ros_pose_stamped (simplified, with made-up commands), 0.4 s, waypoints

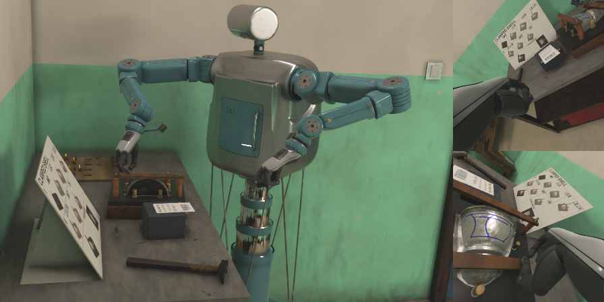R 505 -158 944, 0 1 -100, 96 27 0, 8, tips 17 30 107, 18 62 108, 6 44 68. L 379 359 988, 0 0 -100, -95 30 0, 0, tips 33 -78 95, 29 -110 121, 5 -40 64. Base. Camera 1661 1331 1535, -72 -65 -26, -68 73 6
right_pose: {position: {x: 0.5045, y: -0.1578, z: 0.9440}, orientation: {x: -0.603, y: -0.798, z: -0.003, w: 0.002}}
right_gripper: {position: 0.0079}
right_thumb: {thumb_x: 0.0175, thumb_y: 0.0302, thumb_z: 0.1068}
right_index: {index_x: 0.0183, index_y: 0.0619, index_z: 0.1076}
right_middle: {middle_x: 0.0062, middle_y: 0.0442, middle_z: 0.0677}
left_pose: {position: {x: 0.3792, y: 0.3592, z: 0.9880}, orientation: {x: -0.591, y: 0.807, z: -0.001, w: 0.000}}
left_gripper: {position: 0.0000}
left_thumb: {thumb_x: 0.0327, thumb_y: -0.0781, thumb_z: 0.0947}
left_index: {index_x: 0.0291, index_y: -0.1102, index_z: 0.1209}
left_middle: {middle_x: 0.0052, middle_y: -0.0399, middle_z: 0.0643}
base: {forward: 0.0000, left: 0.0000, turn_left: 0.000}

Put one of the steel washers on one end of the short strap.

right_pose: {position: {x: 0.5047, y: -0.1578, z: 0.9359}, orientation: {x: -0.603, y: -0.798, z: -0.003, w: 0.002}}
right_gripper: {position: 0.0049}
right_thumb: {thumb_x: 0.0171, thumb_y: 0.0313, thumb_z: 0.1058}
right_index: {index_x: 0.0183, index_y: 0.0580, index_z: 0.1066}
right_middle: {middle_x: 0.0063, middle_y: 0.0443, middle_z: 0.0674}
left_pose: {position: {x: 0.3793, y: 0.3591, z: 0.9879}, orientation: {x: -0.591, y: 0.807, z: -0.001, w: 0.000}}
left_thumb: {thumb_x: 0.0327, thumb_y: -0.0781, thumb_z: 0.0946}
left_index: {index_x: 0.0291, index_y: -0.1100, index_z: 0.1210}
left_middle: {middle_x: 0.0052, middle_y: -0.0399, middle_z: 0.0642}
